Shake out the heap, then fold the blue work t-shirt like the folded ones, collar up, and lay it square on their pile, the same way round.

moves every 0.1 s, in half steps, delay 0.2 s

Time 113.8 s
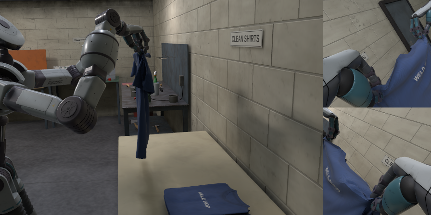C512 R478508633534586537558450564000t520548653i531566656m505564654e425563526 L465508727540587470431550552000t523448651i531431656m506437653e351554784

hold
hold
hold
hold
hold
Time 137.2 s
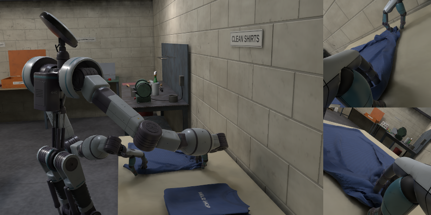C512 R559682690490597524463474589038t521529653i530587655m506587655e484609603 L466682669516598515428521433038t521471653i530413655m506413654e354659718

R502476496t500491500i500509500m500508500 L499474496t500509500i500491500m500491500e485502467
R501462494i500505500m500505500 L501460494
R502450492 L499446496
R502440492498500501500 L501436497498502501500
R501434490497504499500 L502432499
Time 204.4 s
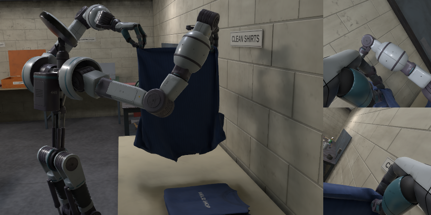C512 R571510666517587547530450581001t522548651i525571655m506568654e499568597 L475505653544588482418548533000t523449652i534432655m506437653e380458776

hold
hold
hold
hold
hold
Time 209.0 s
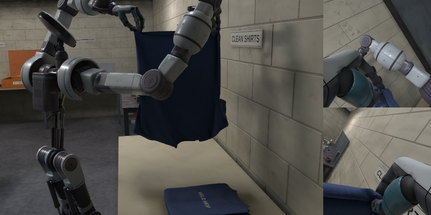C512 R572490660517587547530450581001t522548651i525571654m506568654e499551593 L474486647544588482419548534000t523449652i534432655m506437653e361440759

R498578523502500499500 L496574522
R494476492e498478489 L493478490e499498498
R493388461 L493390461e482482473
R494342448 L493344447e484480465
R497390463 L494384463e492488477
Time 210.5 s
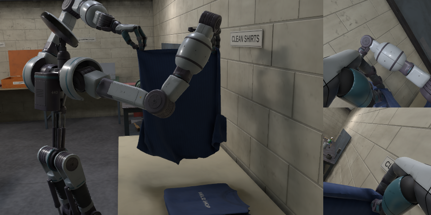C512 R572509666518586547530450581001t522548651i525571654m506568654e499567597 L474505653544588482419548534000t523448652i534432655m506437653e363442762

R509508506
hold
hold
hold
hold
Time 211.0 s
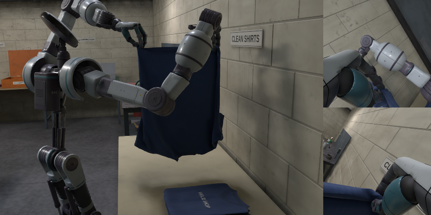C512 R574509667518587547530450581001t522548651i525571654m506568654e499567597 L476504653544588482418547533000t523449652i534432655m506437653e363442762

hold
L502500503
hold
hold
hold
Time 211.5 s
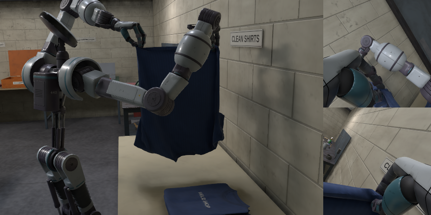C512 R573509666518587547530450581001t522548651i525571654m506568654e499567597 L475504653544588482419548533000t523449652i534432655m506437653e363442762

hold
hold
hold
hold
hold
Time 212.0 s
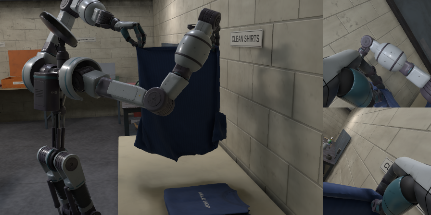C512 R572508666518586547530450581001t522548651i525571654m506568654e499567597 L474504653544588482419548534000t523448652i534432655m506437653e363442762

hold
hold
hold
hold
hold
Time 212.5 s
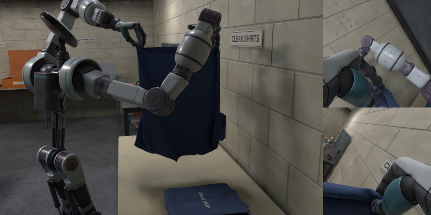C512 R573509666518586547530450581001t522548651i525571654m506568654e499567597 L475504653544588482419548533000t523449652i534432655m506437653e363442762

hold
hold
hold
hold
hold
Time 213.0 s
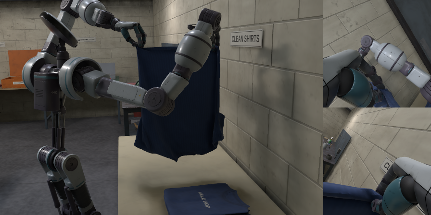C512 R573509666518587547530450581001t522548651i525571654m506568654e499567597 L475504653544588482419548533000t523448652i534432655m506437653e363442762

hold
hold
hold
hold
hold
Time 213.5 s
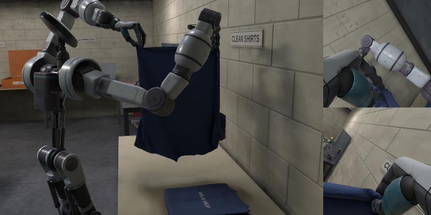C512 R573509666518586547530450581001t522548651i525571654m506568654e499567597 L475504653544588482419548533000t523449652i534432655m506437653e363442762

hold
hold
hold
hold
hold
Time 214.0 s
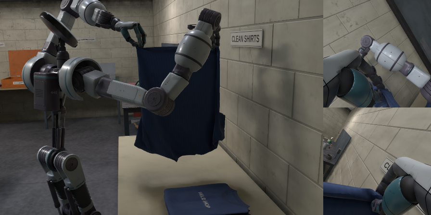C512 R573509666518586547530450581001t522548651i525571654m506568654e499567597 L475504653544588482419548533000t523448652i534432655m506437653e363442762

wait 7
R501504504 L499504503
R501510509 L498510508
R499522517 L498520518e497502509
R499530524 L499530527501498502500e497504517
R497542536 L498542537e511518534
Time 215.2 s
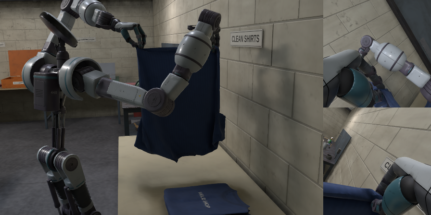C512 R573511668518586547530450581001t522548651i525571654m506568654e499568597 L475506655544588482419548533000t523448652i534432655m506437653e363442764

R498552544 L497552545501498504500e534544562
R499564556 L496562555501498504500e531548568
R497572564e490548507 L497570567501496504500e521542563
R494576567 L495572568502496503500e509534554
R490570564500500500500 L490572567503494505500
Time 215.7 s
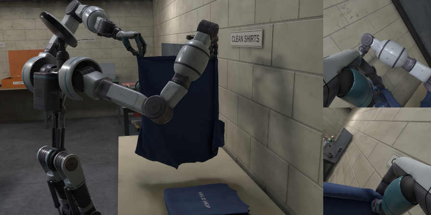C512 R572527682518587547530450581001t522548651i525571654m506568654e498579599 L474522669542589484416545531000t523449652i534432655m506437653e368451777

R489572563 L487572564503494505500
R490570564 L488572565502494503500
R491574569 L492572570501494504500e498538554
R492572570498498501500 L493572572502494506500
R492570570 L492568570502494506500
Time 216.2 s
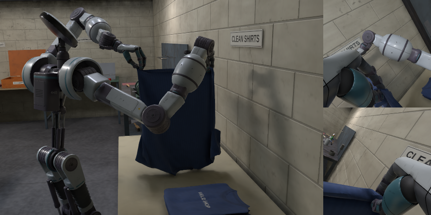C512 R569543696518587546530451582001t522548651i525571654m506568654e494591602 L471539684540591487414542528000t523449652i534432655m506437653e370461791

R491570569497500499500 L489572570502494506500
R490570567498500501500 L489570570502492503500e494544549
R490566567498498501500 L489568570502492503500e491540544
R492568568498498501500 L490568572502492503500e489542545
R492568568497500499500 L490570572501492504500e489548548
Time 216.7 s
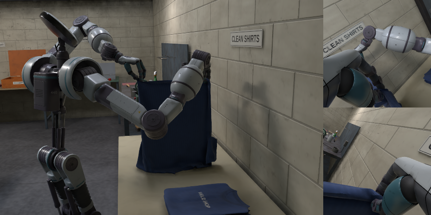C512 R567561714516588544530453583001t522548651i525571654m506568654e493596605 L469556702538592490411539523000t523449652i534432655m506437653e368472804

R492566570497500499500 L490568572501492504500
R489566570497498499500 L490566572502490503500
R489568570497498502500 L490568572502490503500
R491568569 L489570570502492506500e482546538
R492566568498500501500 L490570572502492506500e478542536
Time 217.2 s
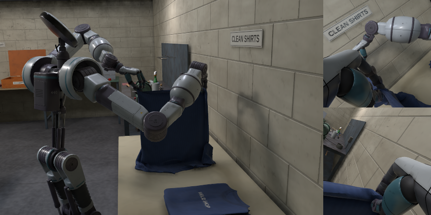C512 R564578732515590541529456585001t522548651i525571654m506568654e494600609 L466573720536593493408536516000t523449652i534432655m506437653e365487817

R491568569497500499500 L490568572501490504500e477544534
R490568567497498499500 L489568570501490504500e477552537
R491568569498498501500 L489568570501492504500e476552536
R491568569498500501500 L492570570501492504500e475552534
R491570569497500499500 L492570570501490504500
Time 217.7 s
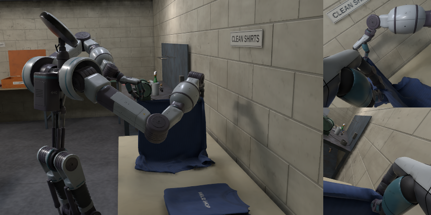C512 R562595749513591539528459586001t522548651i525570654m506568654e495605618 L463591738532595496406533510000t523449652i534432655m505437653e359499827

R491568566497500499500 L491570569502490506500
R492572563 L488572568502490506500
R490572564498498501500 L490574567501492504500e475550524
R490572564 L491574569501490504500
R492572563497500499500 L491574566501490504500
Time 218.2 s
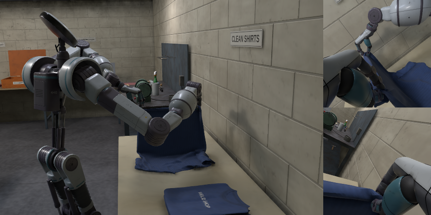C512 R560613766512592537528461588001t522548651i525570654m506568654e494613630 L461609755528596499404528502000t523449652i534432655m505437653e352513835

R492574560497500499500 L491576566501490504500
R491572562497498499500 L491576566501490504500e479548516
R491572562497498499500 L490574567499490506500
R492572563498500501500 L491574566500490507500
R492574563498500501500 L490576567500488507500
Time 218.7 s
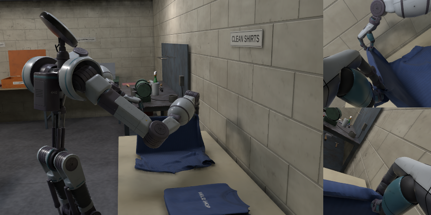C512 R557632782511593535527464589001t522548651i525570654m506568654e492621644 L459628772525597501403525494000t523449652i534432655m505437653e346526839

R490572564497500499500 L490572567501488504500e482544509
R492570563497500499500 L490570567501490504500e484538508
R490568564497500499500 L491570569501490504500e486536507
R491568566497500499500 L491570569499490506500
R490564567497500499500 L492568570499490506500
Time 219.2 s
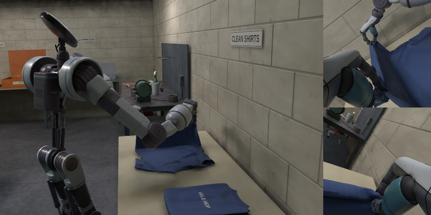C512 R555652800510594532527466590001t522548651i525570654m506568654e488627660 L456649791519598503403519484000t523449652i534432655m505437653e341537842

R491560569497500499500 L490564572499492506500
R489560570497500499500 L488564573499492506500e476542504
R488558573497500499500 L488560575499492506500e472548504
R488556575497500499500 L489558577499492506500e478540503
R487554578497500499500 L487556578499492506500e487528502
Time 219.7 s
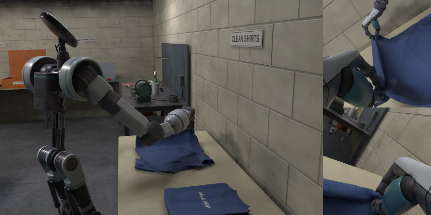C512 R552665816509595530527469591001t522548651i525570654m506568654e484629678 L453664808514599503404514477000t523449652i534432655m505437653e336547843

R488548580497500499500 L490552582499494506500e493518500
R488544580 L488550583499494506500e496516501
R488540573497502499500 L488544575501494504500e488526501
R490532564497502499500 L488536565499494503500e486526500
R491522552 L491526552499496503500e493516500
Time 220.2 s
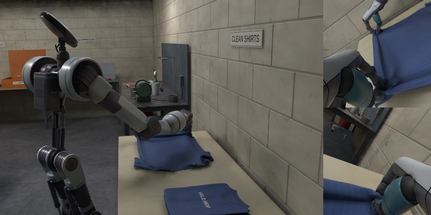C512 R549678835508596527527472592001t522548652i525570654m506568654e480626700 L450677827509600502404509472000t523449652i534432655m505437653e334553843

R492516542 L493520540499498503500e502506499
R495516525 L495516525e504504499
R498508518 L498508518
hold
L499502503
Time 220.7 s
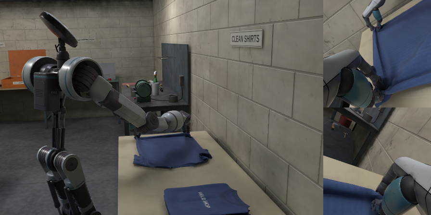C512 R547682845508596527527472592001t522548652i525570654m506568654e478622711 L448682837507600502405507470000t523449652i534432655m505437653e333556843

hold
hold
R501500502498500501500
hold
R501500502500500500500
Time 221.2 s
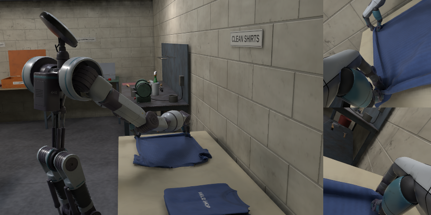C512 R547683845508596526527473592001t522548652i525570654m506568654e477622712 L448683837507600502405507470000t523449652i534432655m505437653e333556843

hold
hold
R500498500
hold
hold
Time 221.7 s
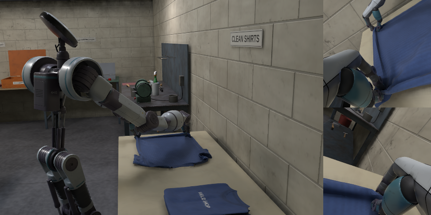C512 R547683845508596526527472592001t522548652i525570654m506568654e477621712 L448683837507600502405507470000t523449652i534432655m505437653e333556843

hold
Rt503526489i504478491m500491495
Rt501510496i504490496m500501498
Rt500491501i503507499m500512500
Rt499484502i503514500m500516501
Rt498482502i502516501m500515501
Rt499486501i502511501m500507500
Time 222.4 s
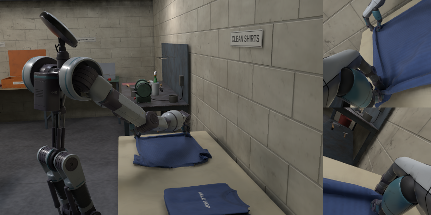C512 R547682845508596526527473592014t522542652i528575654m506578654e477621712 L448683837507600502405507470000t523449652i534432655m505437653e333556843

Rt499490501i501503500
Ri500499500m500499500
R499502498t499492500i500501500m500502500 L500500500500498500500
R501498497t500488500i500505500m500505500
R502490499t500484500i500508500m500509500
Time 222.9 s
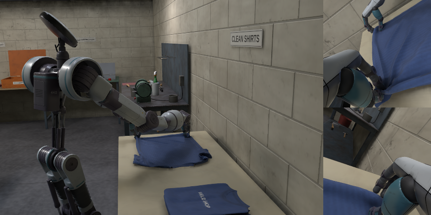C512 R547682845508596526527473592034t521530653i530585655m506585654e478621712 L448683837507600502405507470000t523449652i534432655m505437653e333556843

R502480499t500482500i500510500m500510500
R499468498t500484499i500509500m500509500
R499460496t500498500
R499454496t500505500
R497448495t500508501
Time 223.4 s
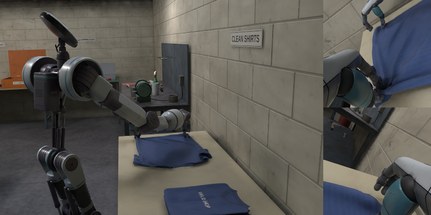C512 R547677845508596526527473592067t521510653i530597655m506597654e479622709 L448683837507600502405507469000t523449652i534432655m505437653e333556843

R494448492498498501500
R495450489
R491452482497500502500
R482454476495500503500
R473454467492498503500
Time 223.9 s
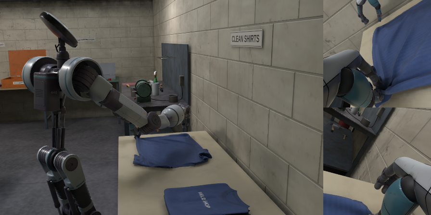C512 R546664843508596526526473593061t521517653i530598655m506598654e482622705 L448683837507600502405507469000t523449652i534432655m505437653e333556843

R465454458492498503500
R458456451492498503500
R452460443492498503500
R446462440493498504500
R439464435493498504500
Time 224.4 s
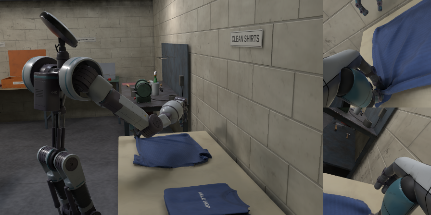C512 R538653832507598520526479594061t521517653i530598655m506599654e484625693 L448683837507600502405507469000t523449652i534432655m505437653e333556843

R437468431492498503500
R436472430492498503500
R433476429491498504500
R433482429492496506500
R435486431492496506500
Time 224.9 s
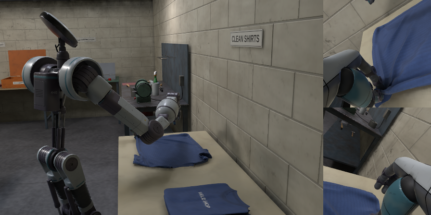C512 R523645815505599515526484595061t521517653i530598655m506599654e485629676 L448683837507600502405507469000t523449652i534432655m505437653e333556843

R438490433491498504500 L500500500501500502500
R439492437491498504500
R441498441
R442502442495498503500
R444502441495498503500
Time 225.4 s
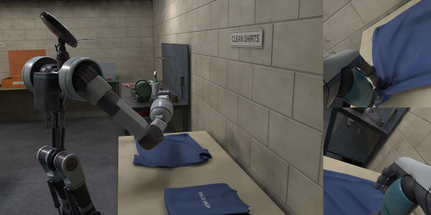C512 R507641798503600509524490597061t521517653i530598655m506599654e484631661 L448683837506600502405507469000t523449652i534432655m505437653e334556843

R442500442495498503500
R441500441494498502500
R441502441494498502500
R441502441494498502500
R442504442495498503500e486504454
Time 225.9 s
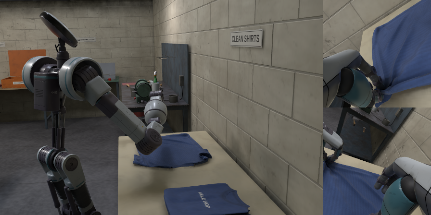C512 R492642783502600506523494597061t521517653i530598655m506599654e482633647 L448683837506600502405507469000t523449652i534432655m505437653e334556843

R443502447495498503500e484504458
R449504452495498503500e486502461
R455502458e491498465
R460506462497498502500e492500469
R466504467496498501500e492500474
